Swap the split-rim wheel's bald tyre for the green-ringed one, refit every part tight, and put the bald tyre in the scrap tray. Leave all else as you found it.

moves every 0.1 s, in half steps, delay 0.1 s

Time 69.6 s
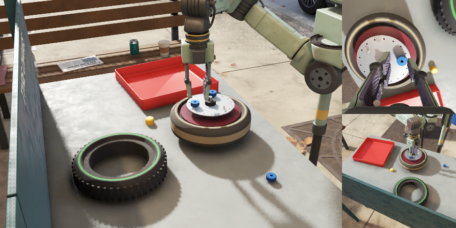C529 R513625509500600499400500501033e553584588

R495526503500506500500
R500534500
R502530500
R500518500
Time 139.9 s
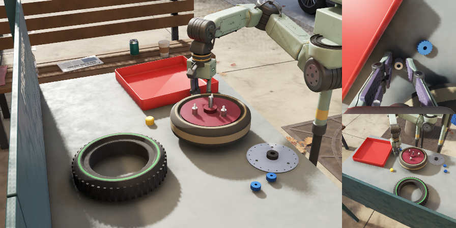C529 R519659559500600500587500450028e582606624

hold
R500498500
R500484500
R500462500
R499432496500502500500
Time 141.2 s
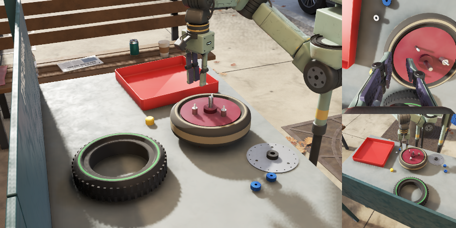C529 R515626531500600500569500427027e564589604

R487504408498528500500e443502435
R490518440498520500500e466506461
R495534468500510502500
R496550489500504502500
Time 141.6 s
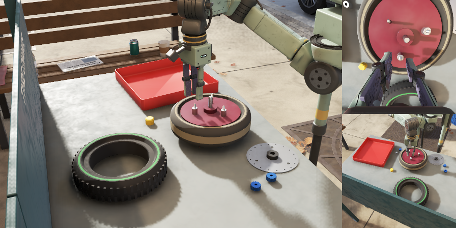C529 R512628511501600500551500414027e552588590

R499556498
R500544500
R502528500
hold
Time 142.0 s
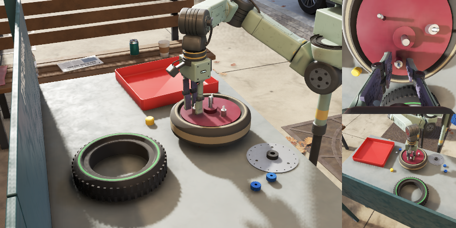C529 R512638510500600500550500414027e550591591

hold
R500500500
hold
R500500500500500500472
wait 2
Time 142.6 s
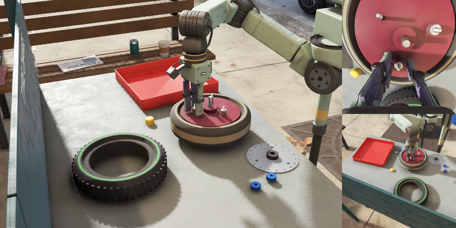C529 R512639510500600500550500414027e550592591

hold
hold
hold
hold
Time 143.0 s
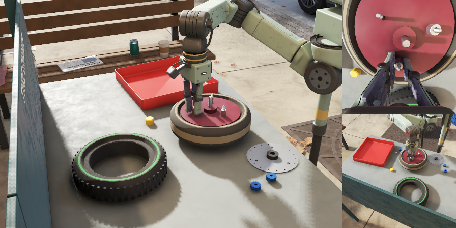C529 R512639510500600500550500414014e550592591

hold
R500498500
R500486500
R500468500
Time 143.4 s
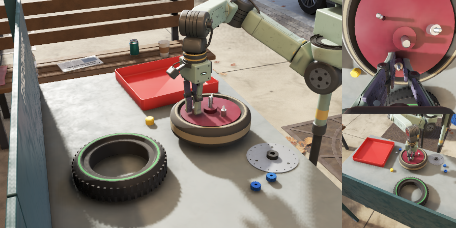C529 R512639510500600500550500414013e550592591

R500448500
R498442500
R494458501500502500500
R485482503500506500500
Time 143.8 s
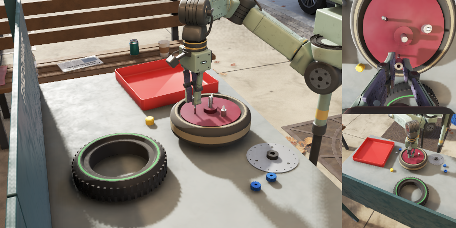C529 R512629510500600500550500414013e551588589

R459496509500514498500
R431502514500524500500
R403516518500534500500
R386532520500540502500
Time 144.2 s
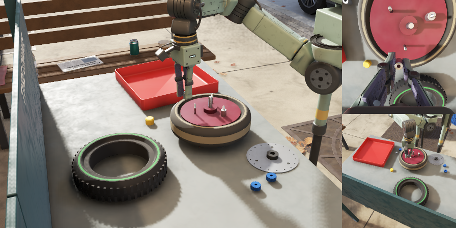C529 R503627512501600500541500409013e550587586

R380562521500544502500
R388586521500540502500
R407596519501534502500
R431594514501526504500
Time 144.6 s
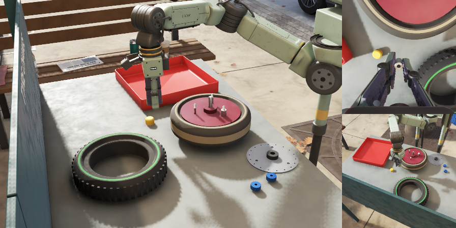C529 R480639516502600499513499401013e542594579

R461580507501514504500
R485562503
R496542499500502502500
R498526501
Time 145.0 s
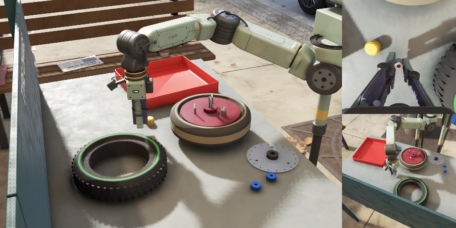C529 R470656518500600500501500400013e538602577

R500512500
hold
hold
hold
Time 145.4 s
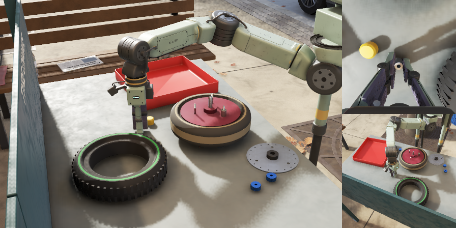C529 R470659518500600500500500400013e538603578

R500502500500500500514
hold
hold
hold
hold
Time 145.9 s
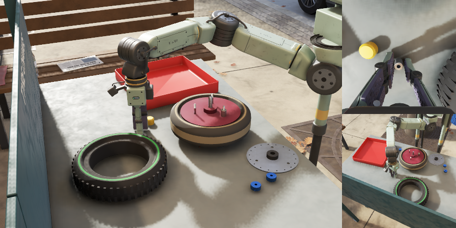C529 R470659518500600500500500400024e538603578

hold
R500496500
R502482500
R506462499
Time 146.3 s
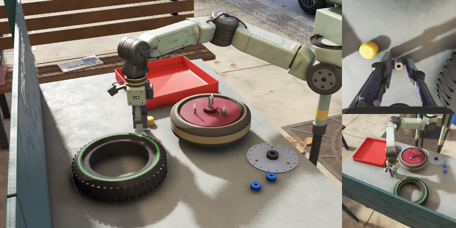C529 R470658518500600500500500400027e538603578

R526432496500506500500
R552404490500512500500
R587390481500520498500e536444521
R612392477500528498500e536456529
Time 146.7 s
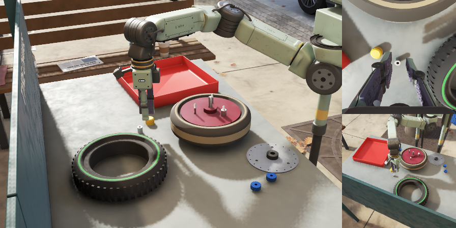C529 R478642517499600500494500400027e541596579

R623406476500530498500e536464529
R629424475500530498500e530476528
R629456475500532498500e530480528
R629484475499532498500e522494528
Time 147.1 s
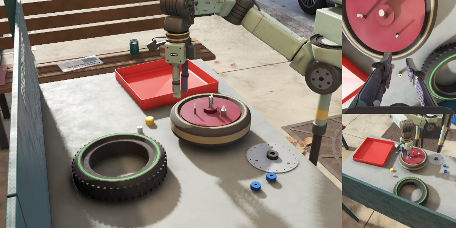C529 R504624512499600500472500404027e549588585

R617500476499528498500e513504522
R604508479499526496500e513498515
R577528485501520496500e504508511
R551552492500512498500e483538510
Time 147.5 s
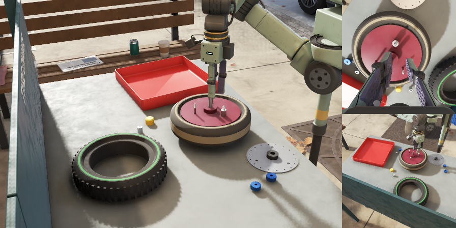C529 R527624507499600500453500411027e553586590

R522564495e475550511
R505560497499502498500
R502544499
R502528500
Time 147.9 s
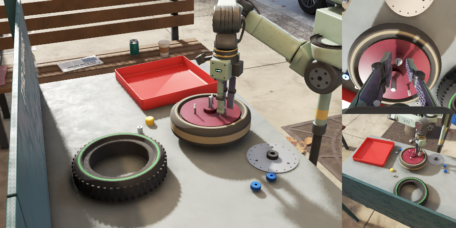C529 R532635506499600500450500413027e550593593

R500514500
hold
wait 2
R500500500500500500472
hold
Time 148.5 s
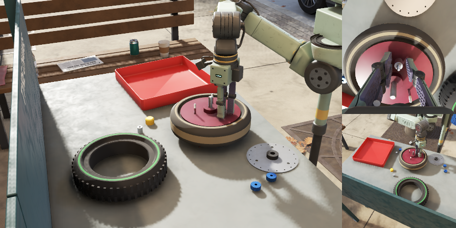C529 R532639506500600500450500413027e550595593

hold
hold
hold
hold
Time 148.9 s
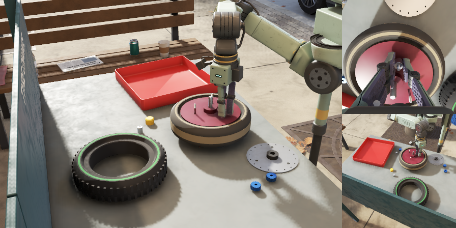C529 R532639506500600500450500413014e550595593

hold
hold
R500492500
R500478500
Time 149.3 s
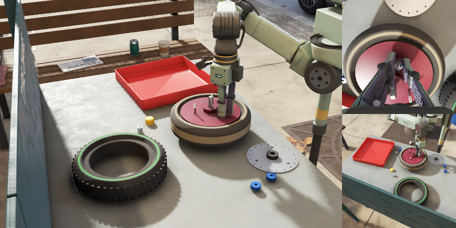C529 R532639506500600500450500413013e550595593

R500458500
R500440500
R502442492500498500500
R507464477500496500500
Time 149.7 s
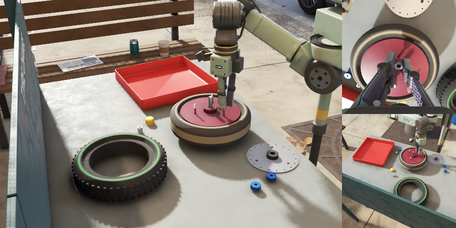C529 R532631506500600500450500413013e551591592

R515486452500492500500
R524498424500488500500e468488435
R529514402500484500500e447510413
R534534393500482500500e441526402
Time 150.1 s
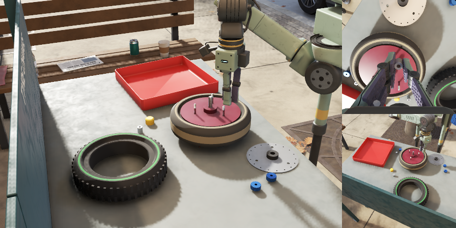C529 R535626496500600500455500411013e548587583

R533560395500484500500e450528406
R532582401498484500500
R525592422498488500500
R519592447498492500500
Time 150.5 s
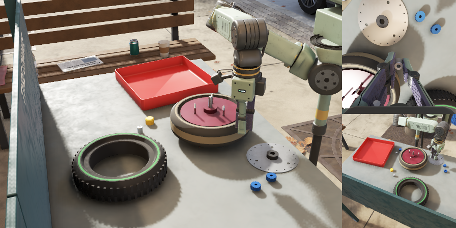C529 R542638474500600501467501406013e537592562

R511580470498494501500
R503566488
R500548498498500500500
R500530502
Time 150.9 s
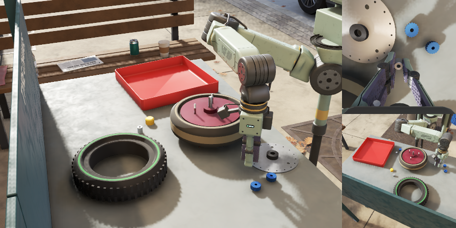C529 R545655466500600500471500404013e533598555

R500516502
hold
hold
R500502500500500500515
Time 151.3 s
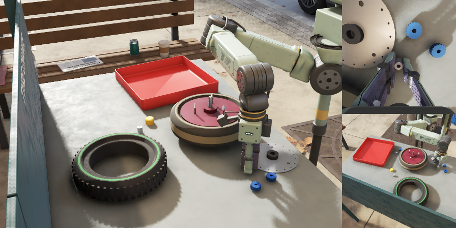C529 R545659466500600500471500404013e532600556

hold
hold
hold
hold
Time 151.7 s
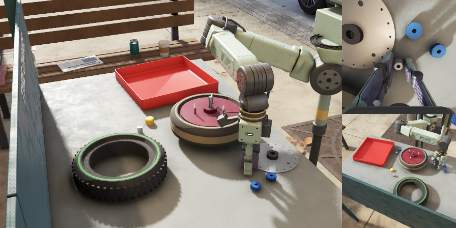C529 R545659466500600500471500404026e532600556

hold
R500496500
R500482500
R498464501e504490501
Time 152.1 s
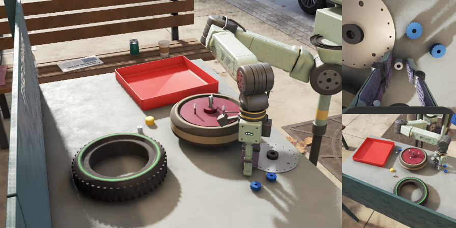C529 R545659466500600500471500404028e532600556

R496432509e509480506
R491408520500498500500
R478394548500492500500
R465394578500488500520
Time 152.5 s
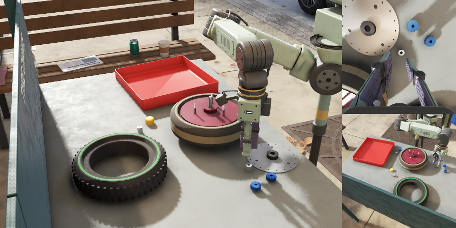C529 R543643469500600499472499404028e534595558

R453406604500486500500
R448428615502486500500e525508586
R445460619502484499500
R448486615502484499500e535518588
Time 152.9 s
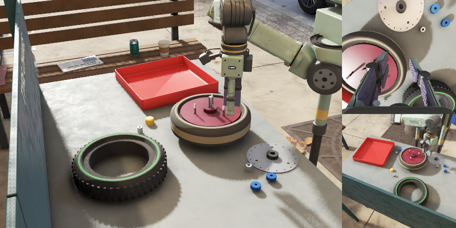C529 R533625491499600499482499402046e540593575

R453502604502486500500e545504580
R463508586502488500500e538506565
R475530556e532502547
R484552531502496500500e525502535
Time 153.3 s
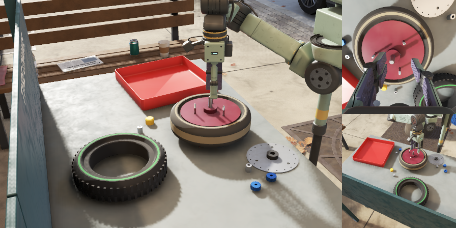C529 R524625512500600499492499400048e548596592

R495562513
R499560504
R500546500
R500526498
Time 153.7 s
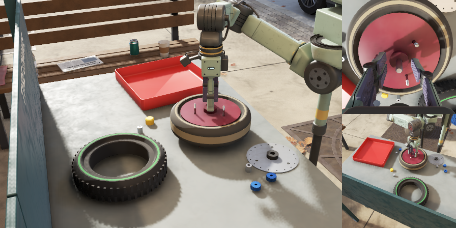C529 R523638514500600500493500400048e551599597

R500512500
hold
hold
hold
R500500500500500500460
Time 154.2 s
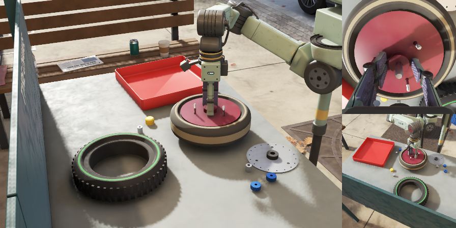C529 R523640514500600500493500400048e551600598

R500500500500500500460
R500500500500500500460
R500500498500500500460
hold
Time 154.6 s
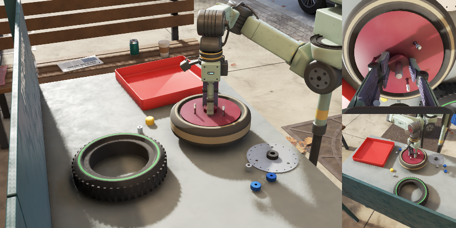C529 R523640514500600500493500400036e551600598

hold
hold
hold
R500492500
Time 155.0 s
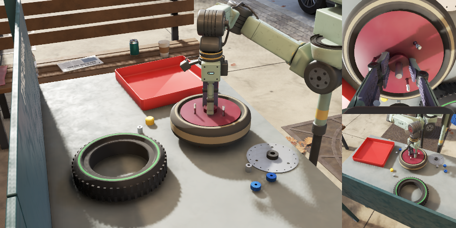C529 R523640514500600500493500400036e551600598

R500478500
R500450500
R500422500
R500408500
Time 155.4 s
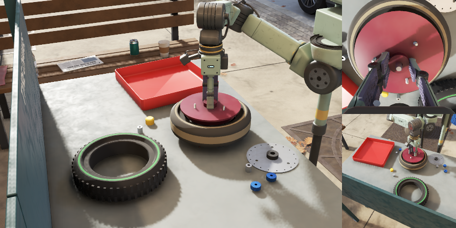C529 R523633514500600500493500400036e551598597

R500414500
R501440496
R499472485
R497492462
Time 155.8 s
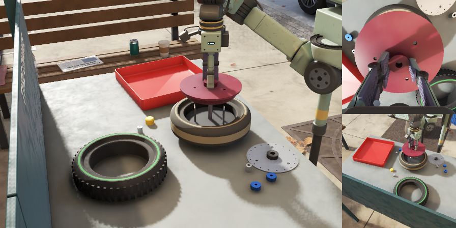C529 R523618514500600500493500400036e553590593

R494498431
R492498406e461486423
R490498387
R489500380
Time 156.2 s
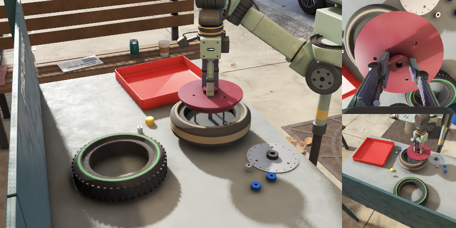C529 R521618498500600501493501400036e547587582

R488500376
R488512378
R489536382
R491562399
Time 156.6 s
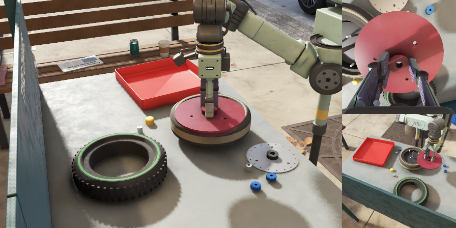C529 R519620472500600501493501400036e540584558

R492586422
R495596453
R499598479
R501586496498500500500
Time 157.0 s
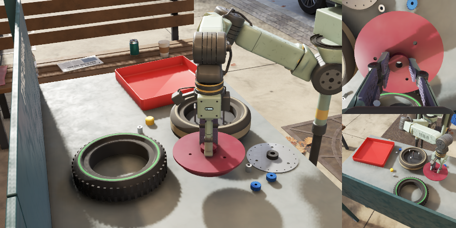C529 R518639457500600501493501400036e535591545

R500568502
R500548502
R500528500e493520503
R502514500
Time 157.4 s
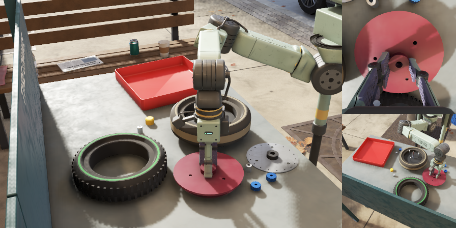C529 R518652457500600500493500400036e532597546

hold
hold
R500502502500500500511
hold
hold
